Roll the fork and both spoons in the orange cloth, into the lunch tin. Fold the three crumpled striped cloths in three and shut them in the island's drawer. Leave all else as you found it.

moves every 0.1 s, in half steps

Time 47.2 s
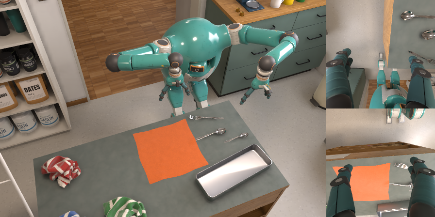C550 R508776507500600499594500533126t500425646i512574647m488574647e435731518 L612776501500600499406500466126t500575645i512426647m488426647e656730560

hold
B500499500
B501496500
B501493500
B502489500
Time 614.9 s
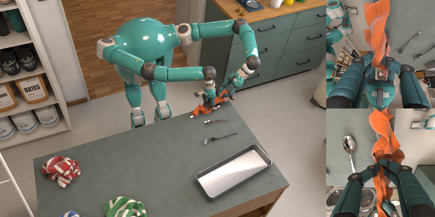C550 R557800510515599497463508593000t500493646i512505647m488503646e474751522 L573789519441578478535500406000t500507645i512499647m488498647e603739606

R492498479497510486500 L492492477501504496500
R490498482500508488500 L490494480501504496500
R488498482500504490500 L486494482501502496500
R486498482500500490500 L484494483501500496500
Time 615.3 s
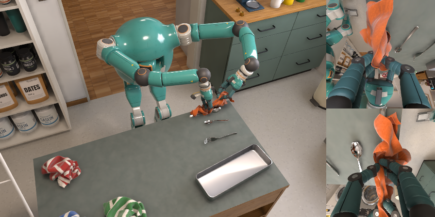C550 R555799507522597496467511594000t500493646i512505647m488503646e469753516 L571788515443579480533500406000t500507645i512499647m488498647e603740602

R484498483502500491500 L484494483501500496500
R482498483502500491500 L482494483
R482500483500498492500 L480492483502500498500
R480500483500498492500 L479494484501500496500
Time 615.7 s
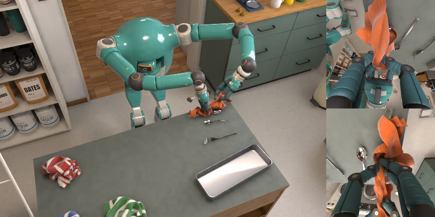C550 R552799503529596497467513593000t500493646i512505647m488503646e462755510 L567786511445581481533500406000t500507645i512499647m488498647e602740598

R480498483500500492500e465504476 L479494484
R480498483500500492500e467504478 L480494483500500498500
R481498485501498494500e466502480 L480494483502500498500
R481500485501498496500e475506485 L479496486502500498500
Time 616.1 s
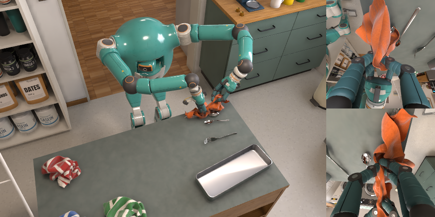C550 R548798500534594498467514593000t500493646i512504647m488503646e455756505 L562785508446582481533500406000t500507644i512499647m488498647e601739594

R479498486501500496500 L479496486
R479498486 L481496485500500498500
R481498485502500498500 L479496486501500496500
R481498485502498498500 L479496486
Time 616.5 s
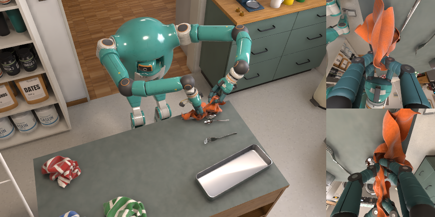C550 R543798496536593499467514593000t500493646i512504647m488503646e449758502 L558785505448583482534500406000t500507644i512499647m488498647e600739590

R479498486501498496500 L479496486
R479498488 L479496486500500498500
R479500488502500498500 L477496488
R477500488502500498500 L477496488502500498500
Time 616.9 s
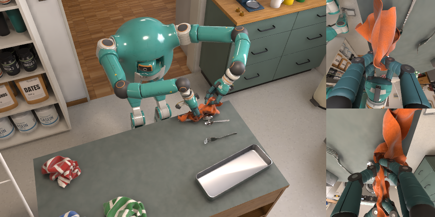C550 R539798494538593500467514593000t500493646i512504647m488503646e444759500 L553784502449584482534500406000t500507644i512499647m488498647e599739586

R477498488501500496500 L479498488502500498500
R477498488 L479498488502500498500
R486500492 L486498492500500498500
R495500497
